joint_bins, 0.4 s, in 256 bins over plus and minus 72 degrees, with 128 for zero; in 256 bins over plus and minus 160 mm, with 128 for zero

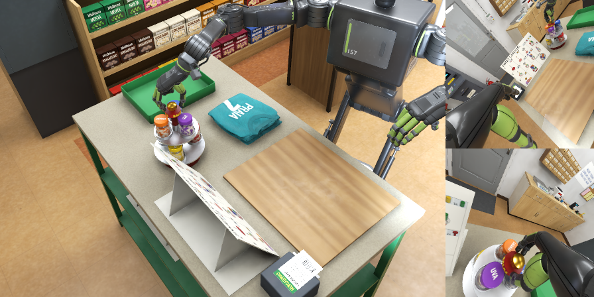R joints 88 52 -75 73 -128 85 -117, 617 -437 1063, 2 0 -100, 72 -70 1, 42, tips 13 18 124, 24 75 125, 6 75 125, -9 40 59, -22 41 53. L joints 95 61 -57 99 99 -90 1, 466 271 1202, -1 0 -100, -77 64 1, 96, tips 15 12 123, 21 -106 124, 4 -106 125, -13 -107 122, -28 -104 102. Torso joints 439. Base. Camera 1328 367 1955, -53 -44 -73, -60 80 -6

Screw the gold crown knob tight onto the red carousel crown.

131 128 129 128 129 131 126 158 128 122 128 128 135 128 128 135 128 128 128 128 129 127 131 128 128 128 128 128 128 128 255 128 128 128 128 128 128 128 128 128 128 128 128 128 128 128 128 128 128 128
